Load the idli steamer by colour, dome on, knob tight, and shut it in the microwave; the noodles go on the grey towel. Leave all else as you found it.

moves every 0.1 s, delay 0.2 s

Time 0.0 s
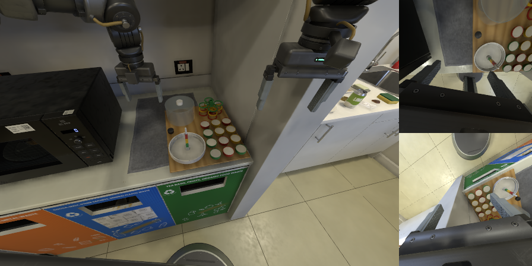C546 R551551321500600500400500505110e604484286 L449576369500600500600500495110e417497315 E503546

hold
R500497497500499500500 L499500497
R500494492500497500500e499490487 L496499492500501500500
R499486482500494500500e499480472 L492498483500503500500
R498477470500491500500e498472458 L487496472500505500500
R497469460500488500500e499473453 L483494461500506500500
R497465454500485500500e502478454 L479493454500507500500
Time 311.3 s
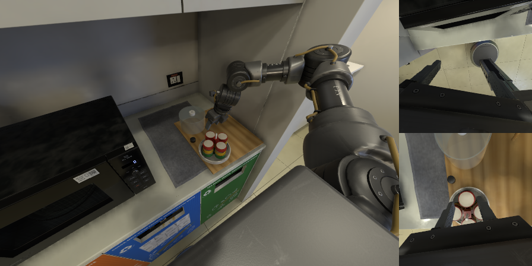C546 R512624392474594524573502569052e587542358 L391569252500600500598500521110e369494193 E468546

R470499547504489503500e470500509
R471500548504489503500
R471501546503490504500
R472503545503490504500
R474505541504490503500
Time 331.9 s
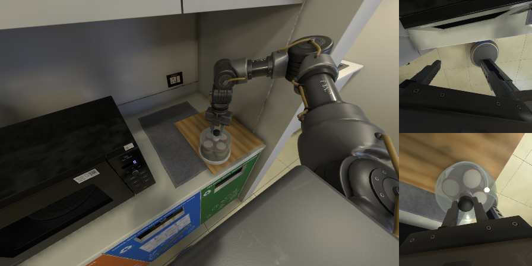C546 R522627374499600500585500447033e577537360 L391569252500600500598500521110e368494193 E468546

R500500500499555499500e500499500
R500500500499555499500
R500500500500556499500
R499500500500556500500e500497500
R499500500500556500500
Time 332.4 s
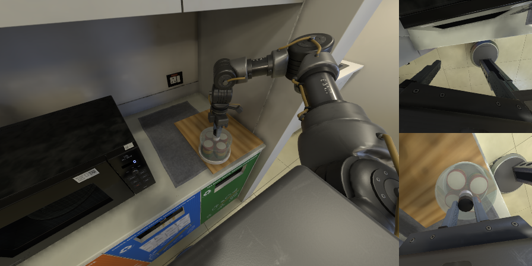C546 R522627374500600500504500400033e577537361 L391568252500600500598500521110e369494193 E468546

R499500500500555500500e500498500
R500500501500552500500
R500500501500541500500
R500500501500529501511
R500500500500515500500
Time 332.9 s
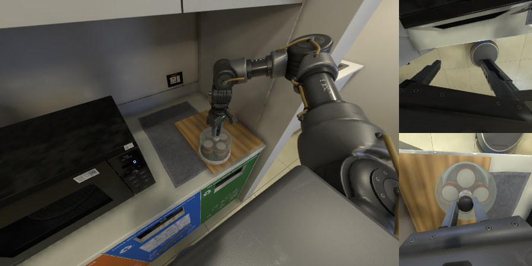C546 R522627374500600500421500439033e577537361 L391569252500600500598500521110e369494193 E468546

R500500500500505500500
hold
R500500500500498500500
R500500500500491500500
R500500500500482500500e499497500
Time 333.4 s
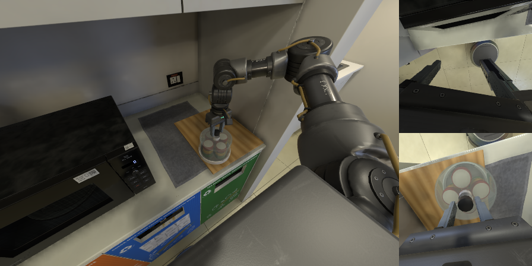C546 R522627374500600500416500445044e577538361 L391569252500600500598500521110e369494193 E468546

R500500499500467500500
R500500499500455500500e500492499
R500500500500447500500
R500499500500445500500
R500499500500444500500
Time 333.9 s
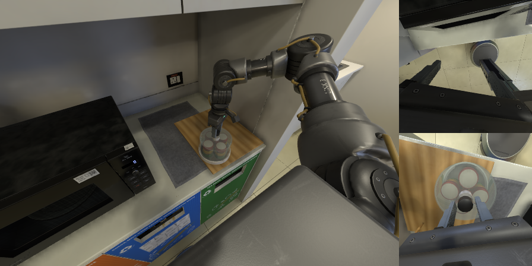C546 R522627374500600500472500404044e576535360 L391569252500600500598500521110e368494193 E468546

R500500500500444500500e500493499
R500500500500445500500
R500500500500444500500
R500500499500444500500
R500500500500444500500e499492499
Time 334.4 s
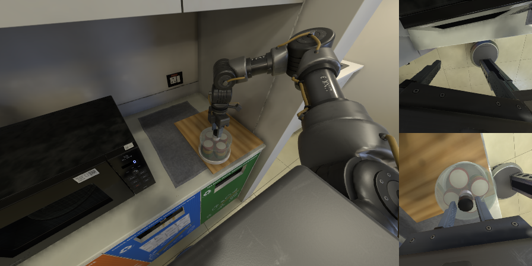C546 R522627374500600500556500417044e575533360 L391568252500600500598500521110e369494193 E468546

R500500500500445500500
R500500500500444500500
R500500500500444500500e503502500
R500500500500444500500
R501500500500444500500
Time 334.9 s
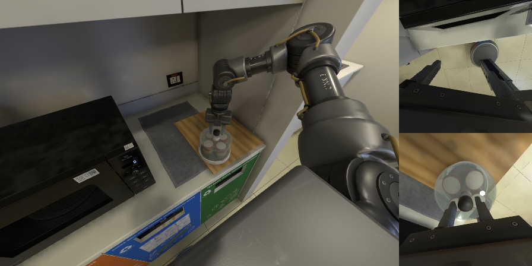C546 R522627374500600500600500501044e575531360 L391569252500600500598500521110e369494193 E468546

R501500500500444500500
R500500500500445500500
R499500500500444500500e500504501
R500499500500445500500
R500500500500445500500
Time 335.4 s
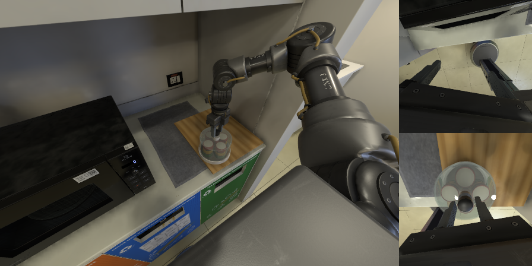C546 R522627374500600500547500588044e574531360 L391569252500600500598500521110e369494193 E468546

R501500500500444500500
R500500500500444500500e501502500
R500500499500446500500
R500500499500448500500
R500499500500458500500
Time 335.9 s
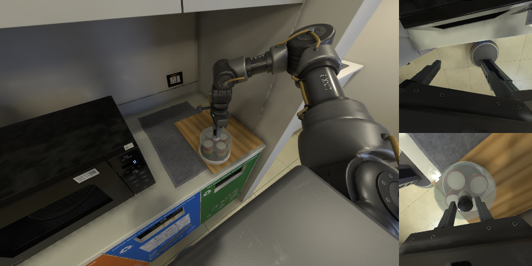C546 R522627374500600501463500593044e575532360 L391568252500600500598500521110e369494193 E468546

R500500500499472500500
R500500500500486500500
R500500500500495500500
hold
hold
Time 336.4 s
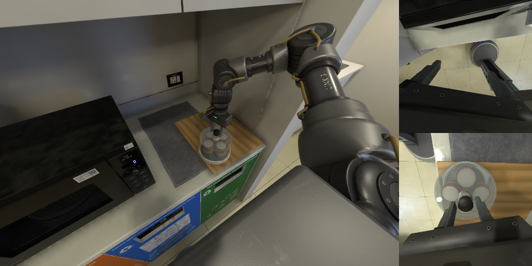C546 R522627374500600500426500567044e575531360 L391568252500600500598500521110e369494193 E468546

hold
R500499501
R499499501
R499499501
hold
R500500500500500500480
hold
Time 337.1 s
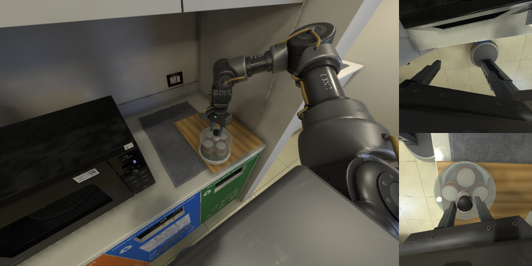C546 R522627375500600500426500567044e575531360 L391568252500600500598500521110e369494193 E468546

hold
hold
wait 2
R500500501500501500500
R500500501500508500500
R500500501500519500500
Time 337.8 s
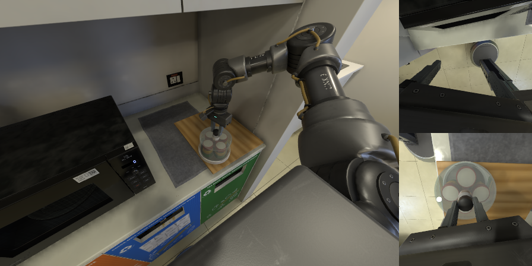C546 R522627375500600500426500568033e574531360 L391568252500600500598500521110e369494193 E468546

R500500500500534500500
R500500500500546500500e501501500
R500500500500553500500
R500500500500555500500
R500500501500556500500
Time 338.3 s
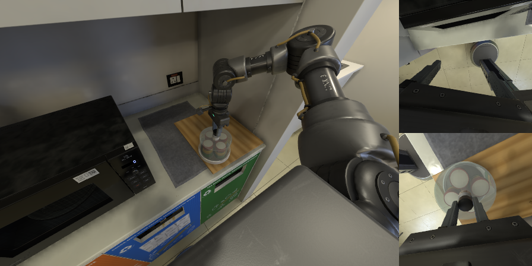C546 R522627375500600500489500599033e575532360 L391568252500600500598500521110e369494193 E468546

R500500501500555500500
R500500500500556500500e499505501
R500500500500556500500
R500500500500555500500
R500500500500556499500
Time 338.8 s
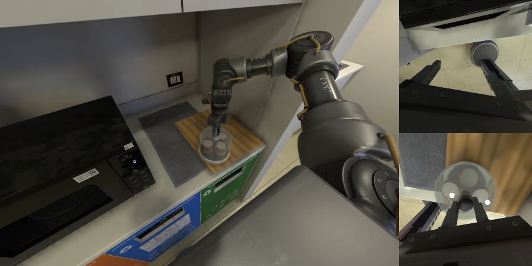C546 R522627375500600500576500565033e576536360 L391569252500600500598500521110e369494193 E468546

R500500500500556499500e498503501
R500500500500556500500e497493499
R500500500500556500500
R500500500500556499500
R500500500500555499500e500503501
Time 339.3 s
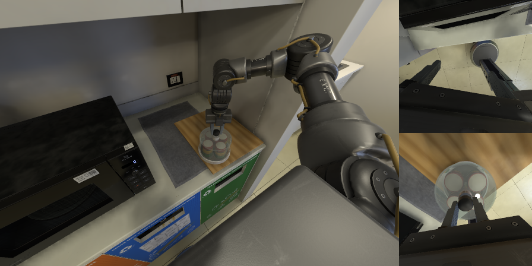C546 R522627375500600500596500473033e576535361 L391568252500600500598500521110e369494193 E468546

R500500500500555500500
R500500500500555500500e499498500
R500500500500556499500e498495500
R500500500500555499500
R500500500500556500500
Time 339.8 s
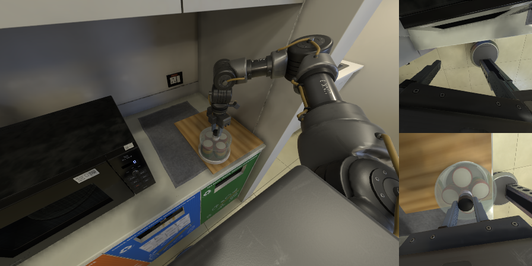C546 R521627375500600500541500409033e576536361 L391569252500600500598500521110e368494193 E468546

R500500500499556500500e502503500
R500500500500556500500e499497500
R500500500500554500500e500493499
R500500500500552500500
R500500500500542500500
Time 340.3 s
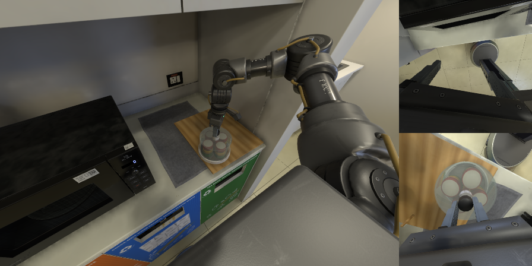C546 R521628375500600500447500415033e576536361 L391569252500600500598500521110e368494193 E468546

R500500500500528500511
R500500500500514500500
R500500500500505500500
hold
R500500500500498500500
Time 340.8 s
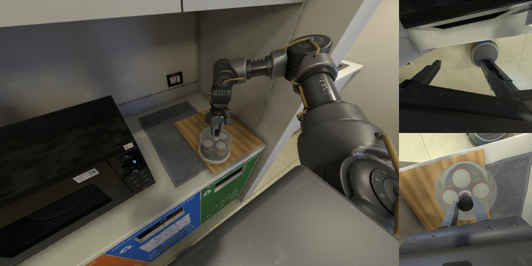C546 R521627375500600500416500446044e576537361 L391568252500600500598500521110e369494193 E468546

R500500500500491500500
R500500500500482500500
R500500499500467500500e498496500
R500500499500454500500
R500500500500447500500e500492499
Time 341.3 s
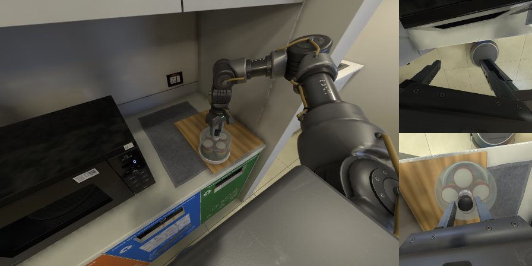C546 R521628375500600500438500421044e576537361 L391569252500600500598500520110e368494193 E468546

R500500500500445500500
R500499500500445500500
R500499500500444500500
R500500500500444500500e498492499
R500500500500444500500
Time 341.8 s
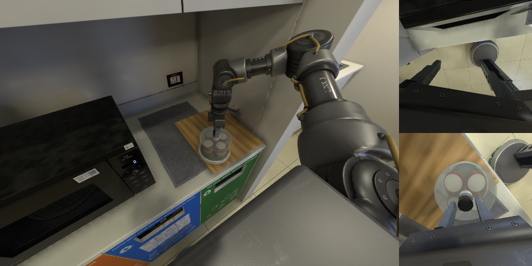C546 R522627375500600500520500402044e576534360 L391568252500600500598500521110e369494193 E468546

R500500500500445500500
R500499500500445500500
R500500500500445500500
R500500500500444500500e501500500
R501500500500444500500
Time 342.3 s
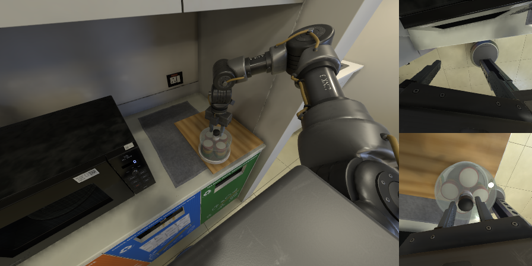C546 R521627375500600500596500472044e574531360 L391568252500600500598500521110e369494193 E468546

R501500500500445500500
R500500500500445500500
R500500499500444500500e500503501
R499500499500444500500
R500500500500444500500
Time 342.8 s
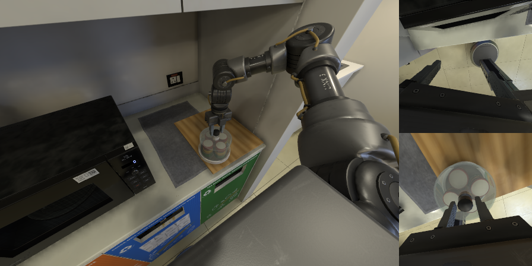C546 R522627375501600500583500556044e574532360 L391568252500600500598500521110e369494193 E468546

R500500501500444500500
R500499500500445500500e501502500
R500500500500445500500
R501500500500445500500
R500500500500446500500
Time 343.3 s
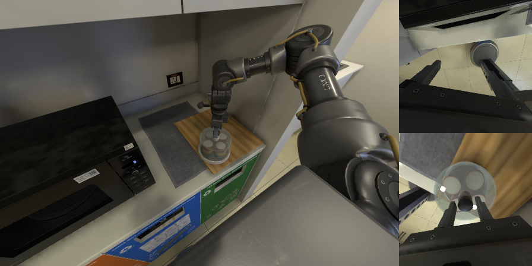C546 R522628375501600500500500600044e574532360 L391569252500600500598500521110e368494193 E468546

R500500500500447500500
R500500500499459500500e503503500
R500499500499472500500
R500500500500486500500
hold
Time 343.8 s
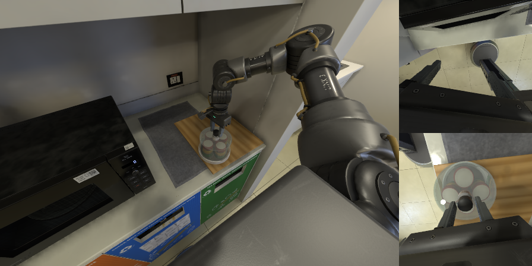C546 R522627375500600500429500571044e575532360 L391568252500600500598500521110e369494193 E468546

R500500499500499500500
hold
hold
R500500500500501500480
hold
R500500500500500500500
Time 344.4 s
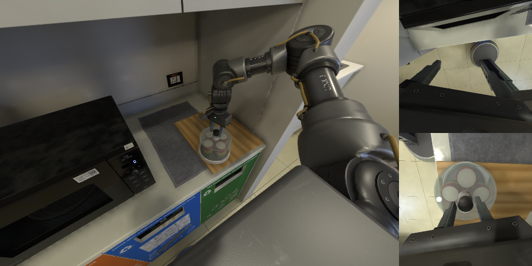C546 R521627375500600500426500568044e575532360 L391568252500600500598500521110e369494193 E468546

hold
hold
hold
R500500500500505500500
R500500500500513500500
R500500500500525500500
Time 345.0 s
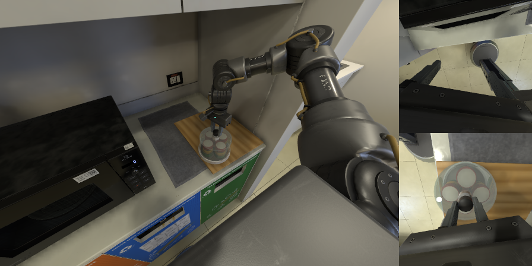C546 R521627375500600500428500569033e575532360 L391568252500600500598500521110e369494193 E468546

R500500500500540500500
R500500500500550500500
R500500500500555500500
R500500500500556500500e500504501
R500500500500556500500
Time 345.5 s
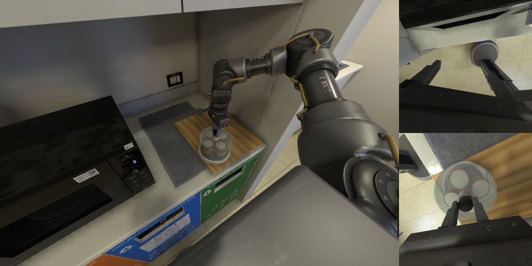C546 R521628375500600500488500599033e576535360 L391568252500600500598500521110e369494193 E468546

R500500500500555500500
R500500500500555499500
R500500500500556499500e501502500
R500500500500556500500e499495499
R500500500500555500500
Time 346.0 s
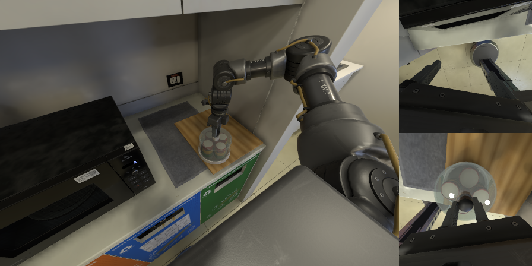C546 R521628375500600500576500565033e576538361 L391569252500600500598500521110e368494193 E468546

R500500500500556500500e499498500
R500500500500556500500
R500500499500556499500
R500500499500556499500e500498500
R500500499500556499500
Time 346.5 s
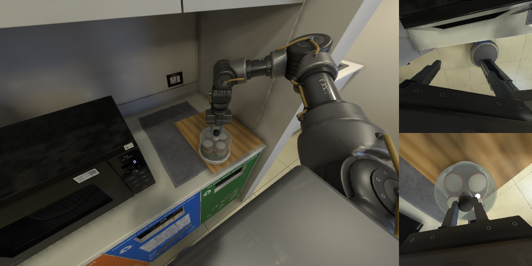C546 R521628375500600500599500483033e577537361 L391568252500600500598500521110e368494193 E468546

R500500500500556499500e499497500
R500500500499555500500
R500500500499555500500
R500500500500555500500e499498500
R500500500500556500500e496495500
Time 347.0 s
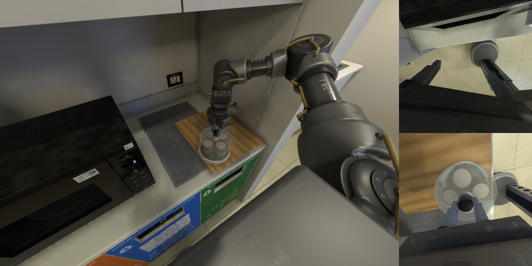C546 R522628375500600500532500405033e577538361 L391568252500600500598500521110e369494193 E468546

R499500500499556500500
R499500500499555500500
R500500500500554500500e502502500
R500500500500547500500
R500500500500535500500
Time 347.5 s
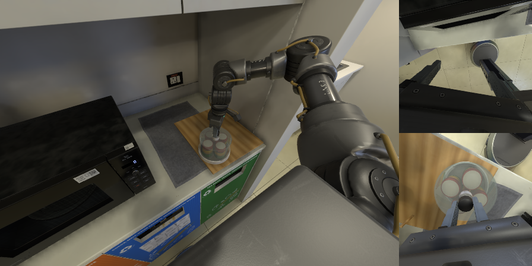C546 R521628375500600500440500420033e577538361 L391569252500600500598500521110e368494193 E468546

R500500500500521500511
R500500500500510500500
hold
hold
hold
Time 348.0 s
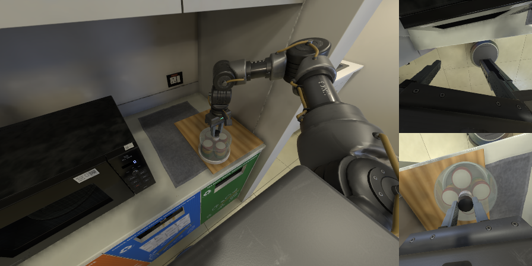C546 R521628375500600500416500447040e577539361 L391569252500600500598500521110e368494193 E468546

hold
R500500500500495500500
R500500500500487500500
R500499500500474500500
R500499500500460500500
